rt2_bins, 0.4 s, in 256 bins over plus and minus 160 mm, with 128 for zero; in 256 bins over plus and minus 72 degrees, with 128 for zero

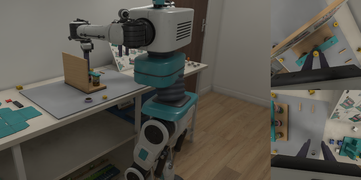R 440 -260 977, 0 1 -100, -22 -98 -1, 48. L 548 -15 916, 0 0 -100, 78 -63 0, 23. Base. Camera -456 1039 1359, 49 -79 -38, -85 -53 2

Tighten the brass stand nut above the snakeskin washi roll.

0 128 128 128 128 128 128 158 128 128 128 128 128 45 255 128 128 128
